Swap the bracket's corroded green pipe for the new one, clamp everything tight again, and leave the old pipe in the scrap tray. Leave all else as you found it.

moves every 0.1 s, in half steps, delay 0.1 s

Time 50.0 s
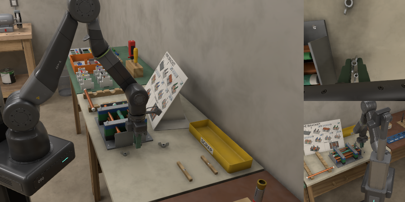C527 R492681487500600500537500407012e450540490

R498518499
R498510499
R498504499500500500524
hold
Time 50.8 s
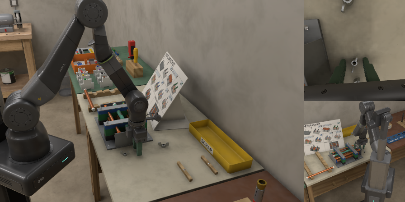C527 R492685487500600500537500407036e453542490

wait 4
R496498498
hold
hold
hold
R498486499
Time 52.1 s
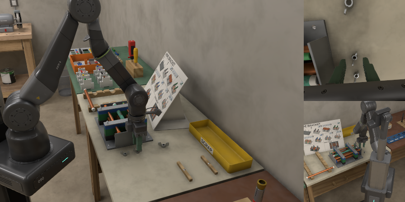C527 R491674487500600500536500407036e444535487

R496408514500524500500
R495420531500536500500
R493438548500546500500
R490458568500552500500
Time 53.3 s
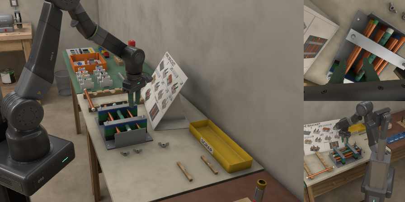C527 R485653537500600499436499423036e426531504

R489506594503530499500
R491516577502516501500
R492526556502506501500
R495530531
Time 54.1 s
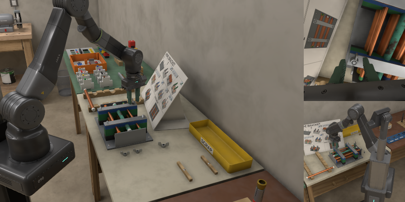C527 R483662556500600500425500434036e430539517

hold
hold
hold
hold
hold
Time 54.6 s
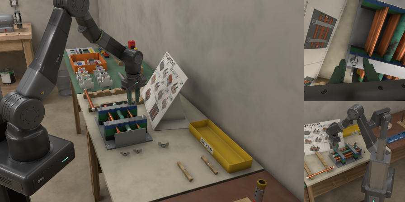C527 R483662556500600500425500434022e430539517

hold
hold
hold
R498498499500454500500
R498498499500410500500
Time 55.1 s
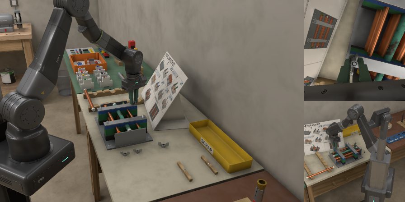C527 R484662556500600500435500424016e430539517

R498500499500396500500
R498500499500394500500
R498500499500394500500
R498500499500402500540
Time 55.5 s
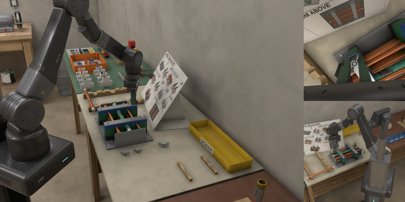C527 R484662556500600500510500401016e430539517

R498500499500438500540
R498500499500478500540
R498500499500498500540
R499498497500502500525
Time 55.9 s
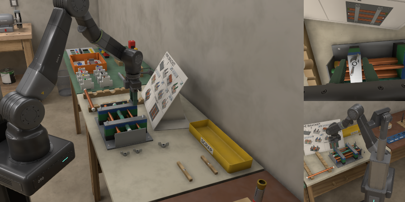C527 R483663557500600500537500407055e430539517

hold
hold
hold
R498500499
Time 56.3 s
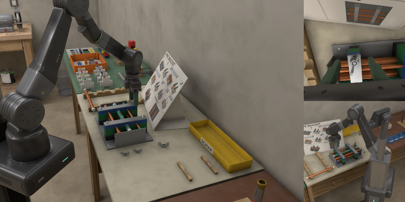C527 R483662556500600500537500407060e430539517

R494498508
R495498520
R512498532
R527498537
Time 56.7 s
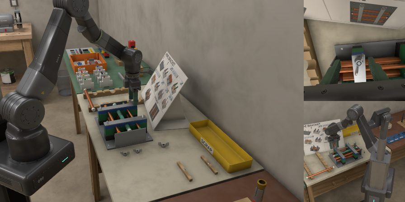C527 R484662561500600500537500407060e430540519

R511498543
R487498547
R461498532
R447498509
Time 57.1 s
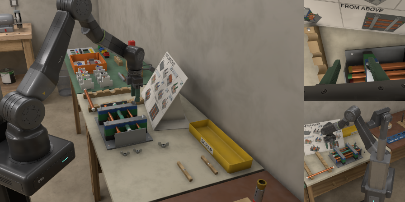C527 R482662570500600500536500407060e429543524

R447498482
R458498463
R483498450
R513498449
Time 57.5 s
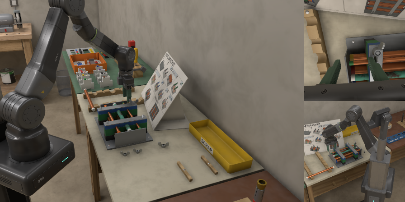C527 R474662564501600500537500407059e424538520

R537500464
R550500488
R551498513
R542498533
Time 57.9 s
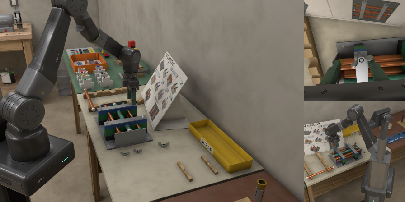C527 R483662561500600500536500407060e430540519

R516498545
R486498549
R462498533
R447498509
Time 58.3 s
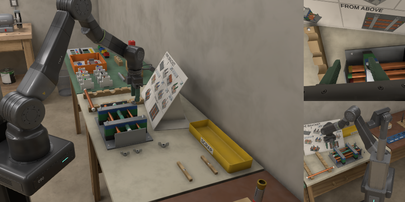C527 R484662569500600500536500407060e430543523

R447498482
R457498465
R483498452
R511498448
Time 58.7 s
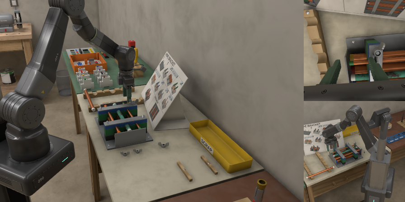C527 R474662564501600500537500407059e424538519

R537500464
R552500487
R551498513
R542498533
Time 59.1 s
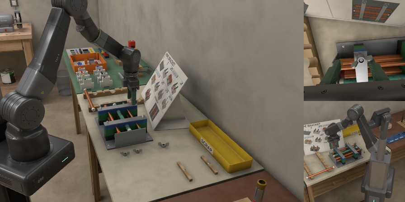C527 R483662561500600500536500407060e429540519

R516498547
R486500549
R461498532
R446498508
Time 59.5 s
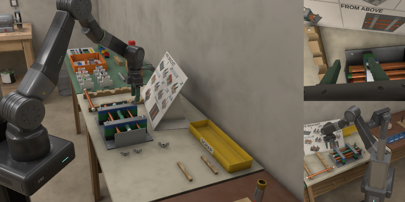C527 R482662570500600500536500407060e429543523

R447496482
R458498463
R483498450
R513498449
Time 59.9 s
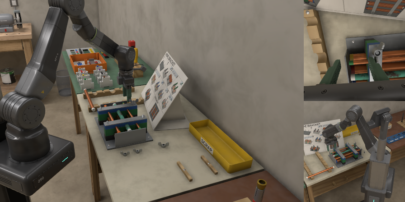C527 R474661565500600500537500407059e424539521

R536500466
R550498488
R551498513
R542500533
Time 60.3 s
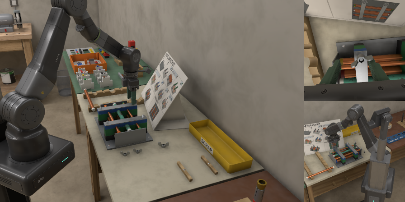C527 R483661561500600500536500407060e429540519

R516500547
R486498549
R462496531
R447498509
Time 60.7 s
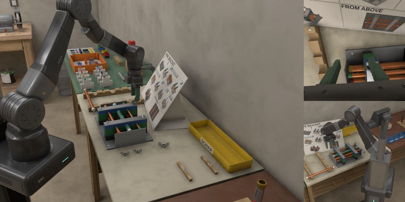C527 R484661569500600500537500407060e430543523

R447498482
R458498463
R483498450
R513498449
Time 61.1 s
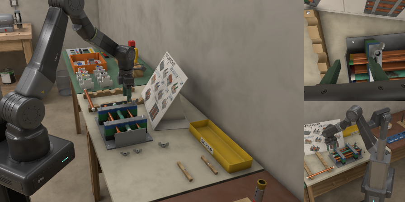C527 R474661564501600500537500407059e424538519

R536500466
R550498488
R551498513
R542500524
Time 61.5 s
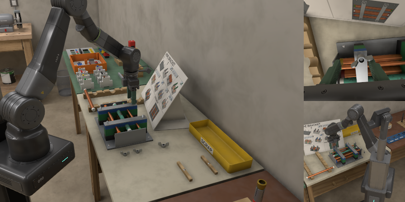C527 R484661561500600500537500407060e429540519

R510500493
R483500457
R483498461
R493498486
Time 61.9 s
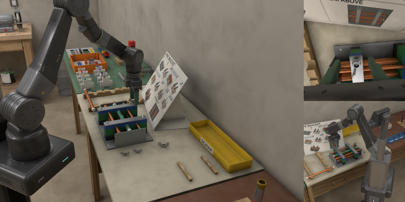C527 R483661556500600500536500407060e429538516

hold
R497500501500500500460
R498500499500500500460
R499498497500500500460
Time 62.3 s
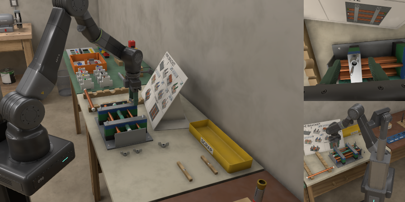C527 R483661556500600500536500407060e429538516

R501498498500500500460
R499498497500500500470
R498500499
hold
R500496500
R501492498
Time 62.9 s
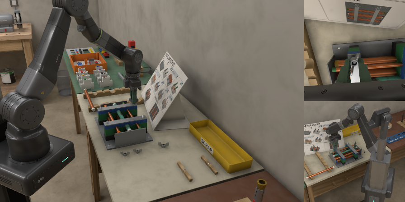C527 R483661556500600500536500407016e429538517

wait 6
R501498498
hold
hold
R503486493
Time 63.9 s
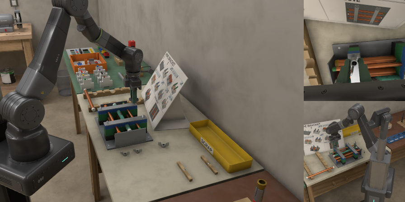C527 R483660556500600500537500407016e429538516

R505476485
R511478461
R520484439
R526492420
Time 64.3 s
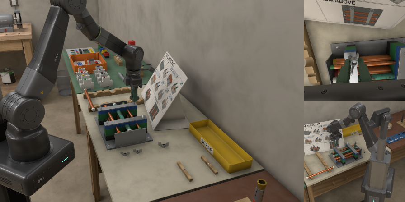C527 R486656551500600500537500407016e429535511

R531496409
R531498404
R531498404
R531498404
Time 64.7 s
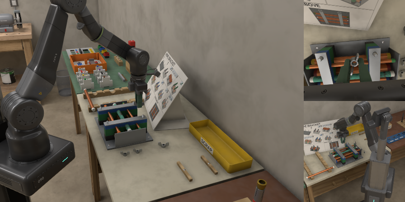C527 R492656531500600500537500407016e432533501

R531498404
R531500404
R532504407
R529514414
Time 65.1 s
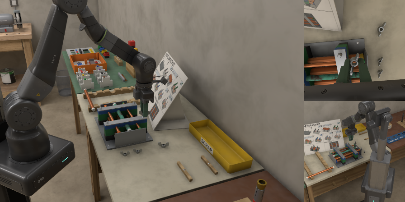C527 R499656512500600500537500407016e435532494

R525528423
R519548440
R512564459
R506578477
